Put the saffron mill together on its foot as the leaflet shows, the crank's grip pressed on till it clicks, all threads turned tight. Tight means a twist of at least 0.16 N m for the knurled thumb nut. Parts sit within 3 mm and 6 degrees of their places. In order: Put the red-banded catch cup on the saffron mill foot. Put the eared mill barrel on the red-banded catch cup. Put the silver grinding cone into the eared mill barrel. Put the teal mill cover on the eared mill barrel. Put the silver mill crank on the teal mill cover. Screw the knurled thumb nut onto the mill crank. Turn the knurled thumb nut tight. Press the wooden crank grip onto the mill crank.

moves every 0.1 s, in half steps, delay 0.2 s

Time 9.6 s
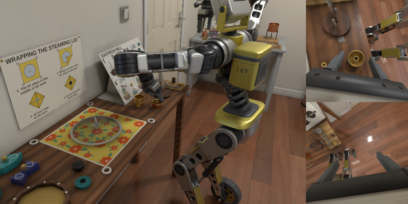C528 R583576632500600500565499576110e652529616 L511644534538587531563500422072e481567451

L500534500
L498522501
L500510500
hold
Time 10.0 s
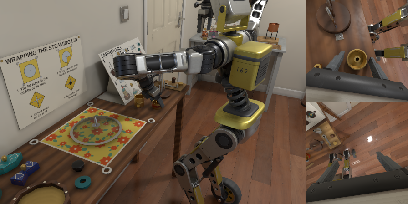C528 R583576632500600500565499576110e652529616 L511652534538587531563500422072e480571454

hold
L500500500500500500460
L500500500500500500460
L500500500500500500460
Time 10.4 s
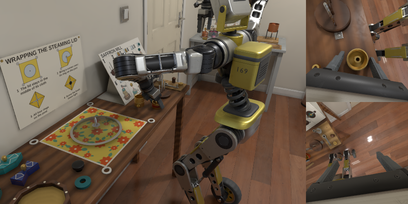C528 R583576632500600500565499576110e652529616 L511653534538587531563500422072e480571454

L500500500500500500490
L500498500500500500490
L500484500500500500490
L499462503
L500436511500494500500
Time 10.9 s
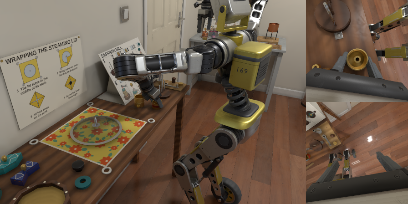C528 R583576632500600500565499576110e652529616 L511653534538587530563500422053e480571454

L501416523500484500500e504464494
L499406548500472500500e499454513
L499402567500460500500
L498406572500456500500
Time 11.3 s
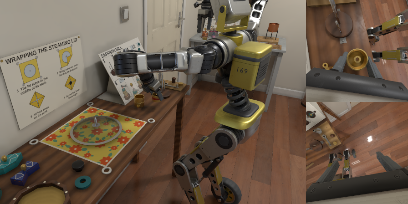C528 R583576632500600500565499576110e652529616 L511640536536587533567500426053e481566452

L498416565500460500500
L498438548502470499500
L499460530502480499500
L500480515
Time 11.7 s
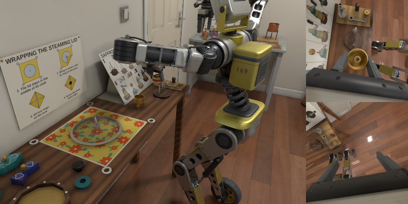C528 R583576632500600500565499576110e652529616 L511620551524588542586500449053e480556460

hold
hold
hold
L511504523
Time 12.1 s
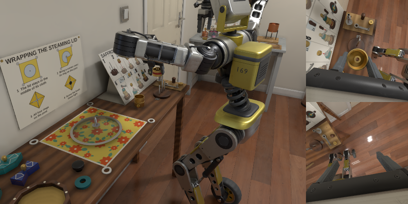C528 R583576632500600500565499576110e652529616 L511615555521587544590500457053e480553463

L524506551e495486564
L533508567e499480584
L533508568e503486583
L523504547502498499500e505492556
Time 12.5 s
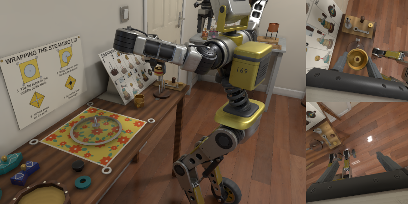C528 R583576632500600500565499576110e652529616 L514616562521587544590500457053e479551470

L511502522e503496525
L502506506e501500508
L500512500e498510505
L500518500e497510503
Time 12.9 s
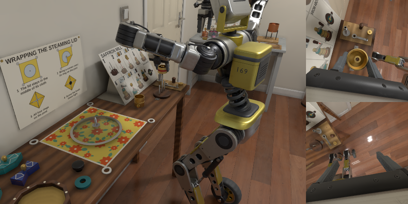C528 R583575632500600500565499576110e652529616 L518617571521587545590501457053e480549482

L500524500
L499536498
L500546500
L500560500
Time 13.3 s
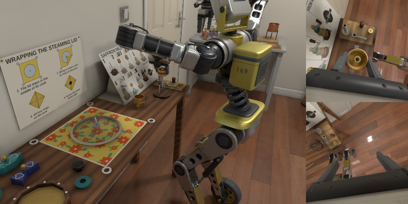C528 R583576632500600500565499576110e652529616 L518622571521587545590500457053e479551483

L500568500
L500572500
L500572500e501534523
L500562500
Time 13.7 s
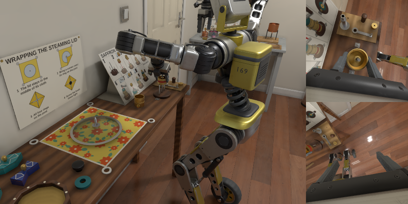C528 R583576632500600500565499576110e652529616 L518636571521587545590500457053e478557486

L500550500
L499532498
L499518498
L500508500
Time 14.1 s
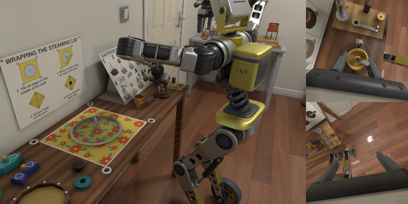C528 R583575632500600500565500576110e652530615 L518648571521587545590500457053e478564490

hold
hold
L500504500500500500513
hold
hold
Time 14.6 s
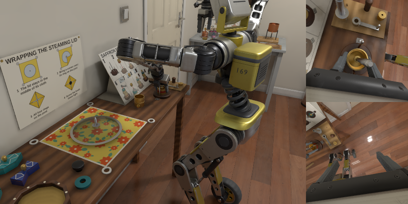C528 R583576632500600500565499576110e652530615 L518649571521587545590500457053e478566490

hold
L500496500
L496486495
L492472486
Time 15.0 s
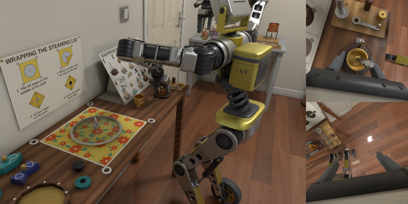C528 R583576632500600500565500576110e652530615 L518650571521587545590500457066e478566490

L487448473
L483430462498500501500e500452444
L476424456498498501500
L471432453496496500506
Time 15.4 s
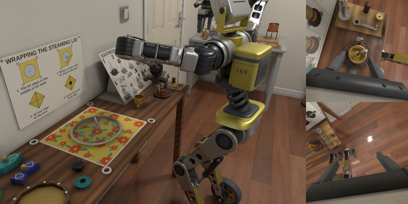C528 R583576632500600500565500576110e652530615 L516641566521587545590500457066e478562485

L458450448492490501500
L442470441486484503500
L427496434481476505500e509490441
L416514430478470504500
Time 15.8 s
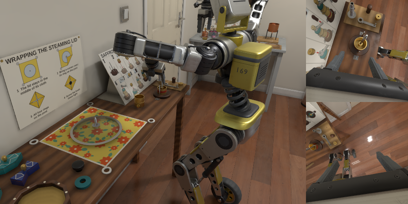C528 R583576632500600500565500576110e652530615 L508628556517589542593500463072e479554470

L413528431476466505500e506518455
L421536436477470507500
L450538460485480506500
L480536482e498518501
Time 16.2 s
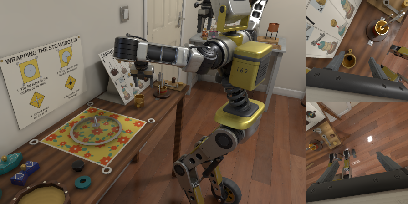C528 R583576632500600500565499576110e652529616 L491632541506595530599499484072e480555457

L495524498498498501500e496518501
hold
L500500500
hold
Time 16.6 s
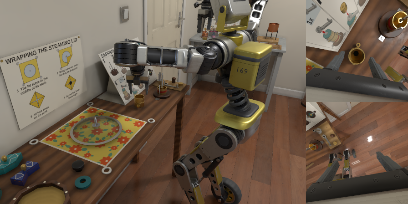C528 R583576632500600500565500576110e652529616 L486638537503597526600500490072e480559455

L500502500
L502512499
L502524499
L502536499
L500542500
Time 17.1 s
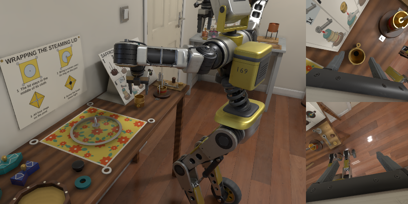C528 R583576632500600500565499576110e652529616 L486639537502597526600500490072e480560456

L500536500e496522506
L500524500e498524501
hold
L500502500
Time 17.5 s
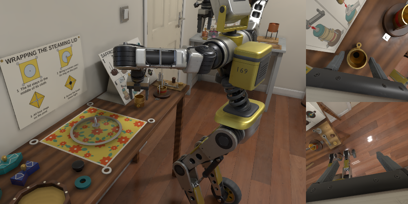C528 R583576632500600500565499576110e652529616 L486647537503597526600500490072e479564457

hold
hold
L500500500500500500460
L500500500500500500460
L500500500500500500460
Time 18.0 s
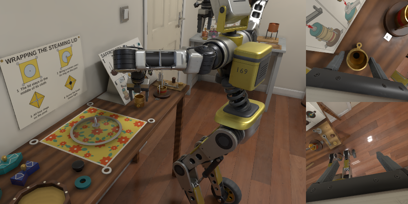C528 R583576632500600500565500576110e652530616 L486648537502597526600500490072e479565457

L500500500500500500490
L500490500500500500490
L500474500500500500490
L505450507500502500500
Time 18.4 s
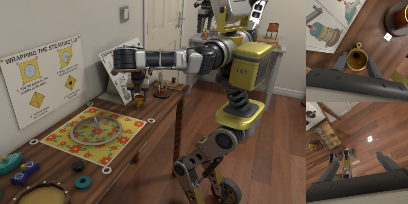C528 R583576632500600500565499576110e652530615 L486648537502597526600500490053e479565457

L517430517500504500500
L533420534500510500500
L552422557500518500500
L565426571500522500500e494456578
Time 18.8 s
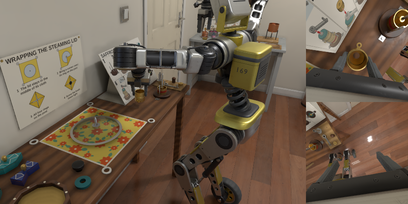C528 R583576632500600500565499576110e652530615 L488638538503597526599500489054e480562456

L571428575500522500500e499452584
L570428573500522500500e505456584
L572428573502522499500e511462584
L567436571502520499500e516466580
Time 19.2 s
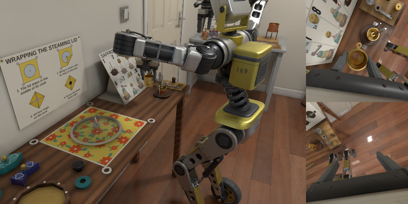C528 R583576632500600500565499576110e652529616 L501622552506597524597500474054e479553471

L559450563500518500500
L543476543500514500500
L521508520
L504522505
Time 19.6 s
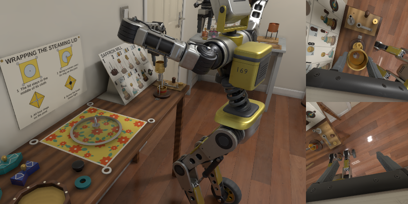C528 R583576632500600500565499576110e652529616 L515609567510597523592500460054e482545489

hold
L499502498
hold
hold
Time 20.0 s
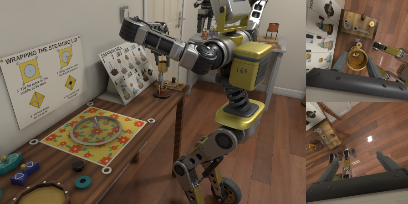C528 R583576632500600500565499576110e652529616 L518611570511597523590500457054e483546493

hold
L498520501502500499500
L498544501
L499560498
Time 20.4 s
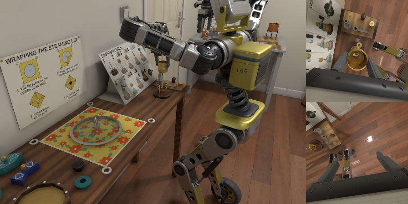C528 R583576632500600500565499576110e652529616 L518611570511597523590500457054e482546492

L502566499
L502566499e497526514
L500556500e498520512
L500538500
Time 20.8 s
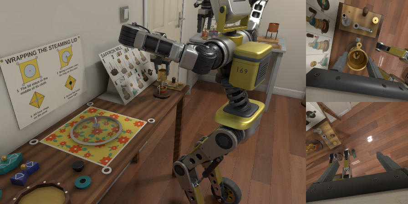C528 R583576632500600500565499576110e652529616 L518625570511597524590500457054e481552494

L500524500
L500518500
L500520500
L500518500
